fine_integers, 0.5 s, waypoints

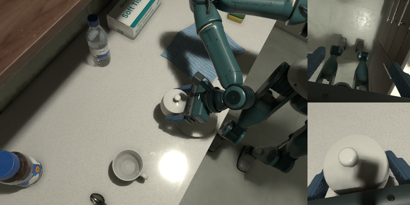R 365 -445 76, 21 -66 -72, -96 -28 -1, 88. L 417 -16 254, 0 0 -100, 0 -100 0, 110. Camera 658 -396 737, -37 -14 -92, -53 84 8
36519,-44495,7571,20525,-15419,8404,8842,41658,-1624,25354,-31412,-11,-5,11000

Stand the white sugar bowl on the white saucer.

34712,-40571,7479,20071,-15908,8105,7871,41633,-1621,25362,-31418,-8,-8,11000
